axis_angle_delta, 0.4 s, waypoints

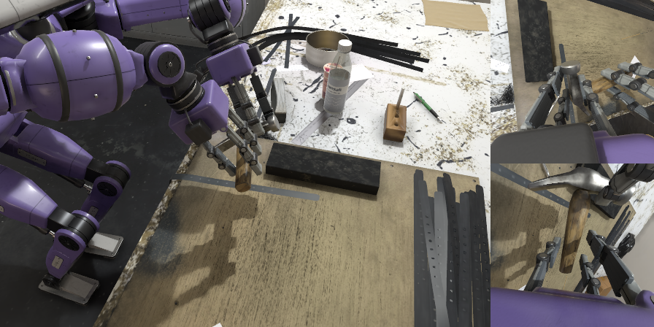R 688 -139 159, 52 11 -85, 82 23 53, 46. L 691 -24 159, 50 -34 -79, 10 -89 45, 26. Camera 854 -708 740, -19 68 -70, 96 27 0

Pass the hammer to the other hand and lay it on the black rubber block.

right position: -1.0 -1.8 1.5; rotation: 0.68 -0.09 -0.73 0.6; gripper: 5.6
left position: 0.4 0.7 -0.2; rotation: -0.43 0.23 0.87 4.3; gripper: 0.0
